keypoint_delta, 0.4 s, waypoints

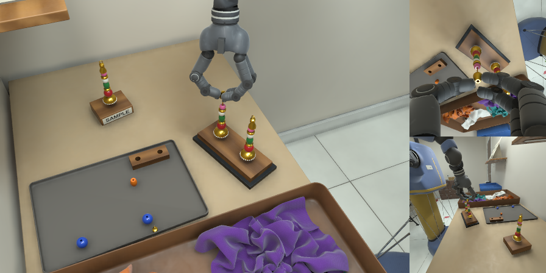R 47 639 690, 0 94 -33, 98 -7 -20, 6, tips 0 -16 158, 15 16 160, -15 9 159. Base. Camera 820, 1 75 66, 100 -1 0

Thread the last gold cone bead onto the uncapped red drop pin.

R500516499506500501497500503t500501499i500497498m500500501 B500500500
